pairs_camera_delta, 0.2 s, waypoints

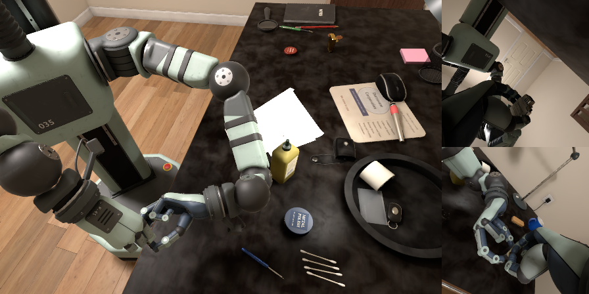R -141 155 456, 9 59 80, 89 32 -33, 0, tips 14 31 90, 16 44 92, 6 36 55, -9 34 50. L -127 164 473, -63 65 -43, 77 46 -44, 31, tips 12 -18 104, 20 -61 105, 6 -61 105, -9 -36 47. Camera 603, -9 -60 -80

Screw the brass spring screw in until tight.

R: position x=+1 y=-1 z=+3 rotation rx=+2.0 ry=+15.6 rz=+21.3 thumb thumb_x=+1 thumb_y=+7 thumb_z=-4 index index_x=+1 index_y=-7 index_z=-4 middle middle_x=+0 middle_y=+0 middle_z=-1 ring ring_x=+0 ring_y=+0 ring_z=-1 | L: position x=+0 y=+0 z=+0 rotation rx=+0.0 ry=-0.1 rz=+0.0 grip=-15 thumb thumb_x=+3 thumb_y=-26 thumb_z=-8 index index_x=-1 index_y=+13 index_z=-3 middle middle_x=-1 middle_y=+14 middle_z=-4 ring ring_x=+0 ring_y=+0 ring_z=+1
